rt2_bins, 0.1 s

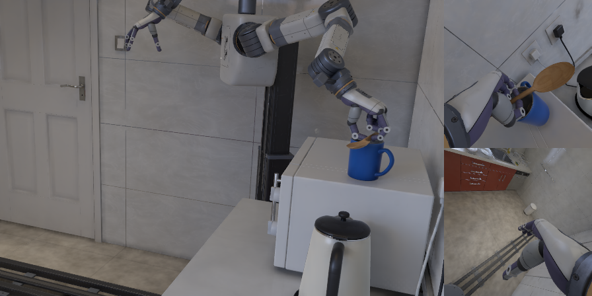R 451 0 514, 0 0 -100, 100 0 0, 96, tips 15 -12 123, 21 106 124, 4 106 125, -13 107 122, -28 104 102. L -63 863 361, -14 12 -98, 73 -66 -18, 2, tips 18 -33 107, 19 -56 107, 6 -45 64, -10 -42 58, -22 -41 52. Base. Camera 538 1905 636, -21 -94 -26, -98 20 5

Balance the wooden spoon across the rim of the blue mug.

0 128 128 128 128 128 128 0 128 128 128 128 128 128 128 128 128 128 128 128 128 128 128 128 128 129 128 128 128 238 128 130 129 128 126 128 128 128 128 128 128 128 128 128 128 128 128 128
